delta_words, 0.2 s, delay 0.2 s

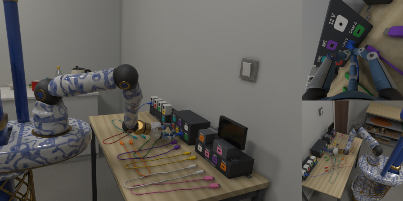R 138 508 1172, 89 29 36, -26 96 -12, 0, tips 0 -5 145, 7 5 147, -7 7 147. Base. Camera 547, 1 27 96, 100 -4 0

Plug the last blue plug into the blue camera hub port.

R right 0 tipaway 0t500498499i497497497m503496497 B500500500
